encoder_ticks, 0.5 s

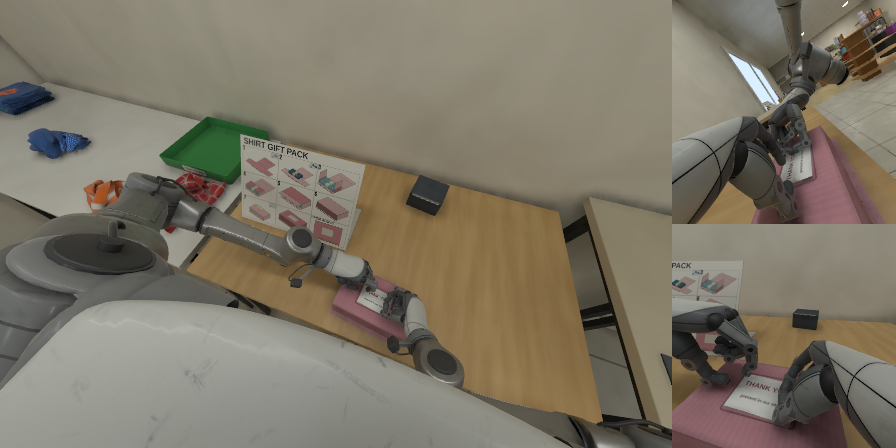R joints 17 46 -95 128 -41 -70 131, 324 -45 53, 16 55 -82, 98 -15 8, 0, tips 19 46 118, 21 58 120, 7 49 68, -11 47 60. L joints 35 55 -90 116 -47 4 88, 332 25 74, -2 -44 -90, -13 89 -44, 13, tips 16 -29 122, 18 -69 124, 7 -47 80, -11 -43 71. Torso joints 820. Base. Head 21 56. Camera 119 26 706, 52 20 -83, 36 -93 0
2243,2567,963,3507,1583,1253,3536,0,19,46,118,21,58,120,7,49,68,-11,47,60,2447,2679,1027,3363,1508,2091,3055,13,16,-29,122,18,-69,124,7,-47,80,-11,-43,71,820,0,0,2048,2286,2687

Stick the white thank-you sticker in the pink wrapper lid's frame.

2242,2567,963,3503,1581,1255,3538,0,19,45,118,21,56,119,7,49,68,-11,47,60,2449,2679,1026,3364,1508,2089,3056,9,17,-33,122,18,-69,124,6,-47,80,-11,-43,71,819,0,0,2048,2286,2686
